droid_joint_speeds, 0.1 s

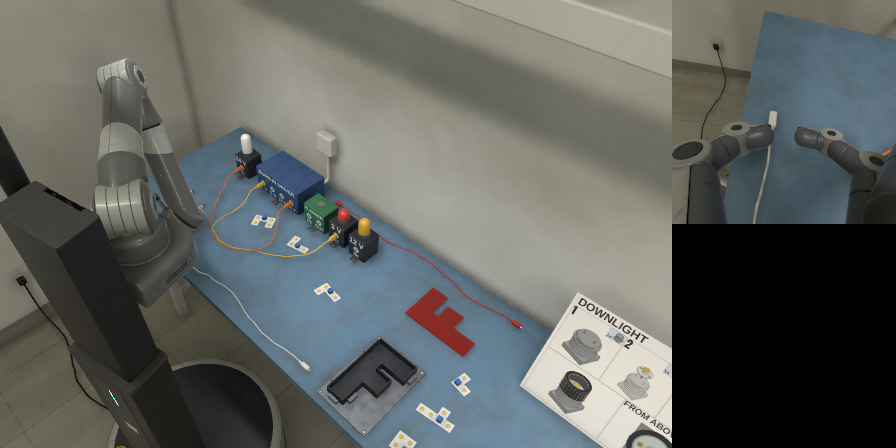R joints -47 70 -17 139 -5 -98 107, 340 294 64, 23 73 -65, 97 -19 13, 21, tips 0 -23 158, 30 125 157, 0 21 160, -30 125 157. Torso joints 894. Base. Camera -423 -861 1324, 59 38 -71, 54 -84 -1

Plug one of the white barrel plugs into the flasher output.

[-0.05, 0.13, 0.10, -0.13, 0.08, 0.07, -0.03, 0.86, 0.000, 0.000, 0.000, 0.000, 0.000, 0.000, 0.000, 0.000, 0.000, 0.000, 0.000, 0.000, 0.000, 0.000, 0.000, 0.00]
